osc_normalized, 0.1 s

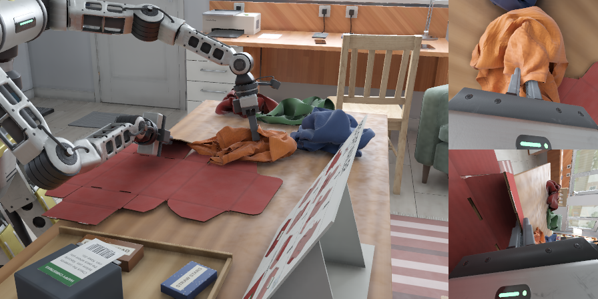R 393 201 42, 32 84 -44, 13 43 90, 2. L 642 237 45, 21 -14 -97, -2 -99 14, 12. Base. Camera 579 -1168 534, -2 93 -35, 100 2 1

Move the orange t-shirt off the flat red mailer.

[0.000, 0.000, 0.000, 0.000, 0.000, 0.000, 1.00, -0.002, 0.014, 0.002, 0.003, 0.006, 0.021, 0.89, 0.000, 0.000, 0.000]
